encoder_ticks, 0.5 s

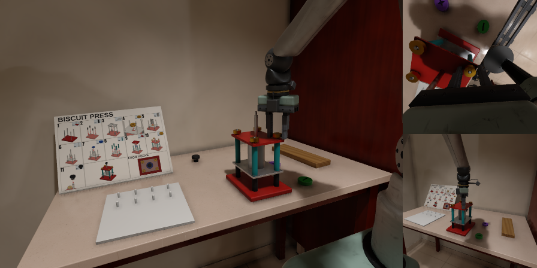R joints 42 20 40 115 -16 51 -114, 475 -64 194, 0 0 -100, -86 -51 0, 36. Torso joints 517. Base. Camera -114 386 387, 92 -31 -24, -34 -94 -6
2527,2274,2502,3352,1860,2627,753,36,517,0,0,2048

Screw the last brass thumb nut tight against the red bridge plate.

2527,2274,2502,3351,1860,2627,753,0,517,0,0,2048
